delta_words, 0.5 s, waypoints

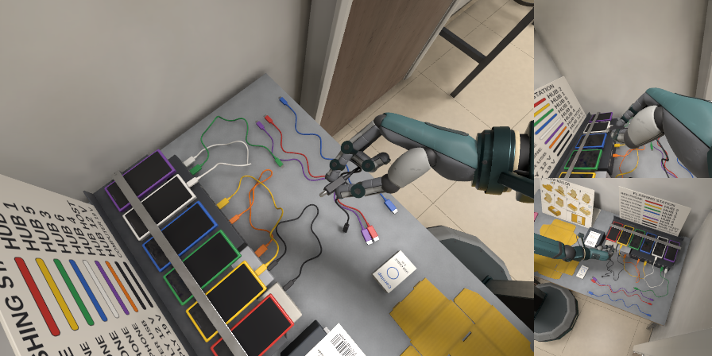R 74 332 103, -74 57 -36, -44 0 90, 1, tips 16 35 124, 16 57 125, 7 45 64. Base. Camera 719, -5 95 31, 100 5 0

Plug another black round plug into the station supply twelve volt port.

R left 41 down 59 away 46 cw 3 close 1t501513495i502487495m500500499 B500500500
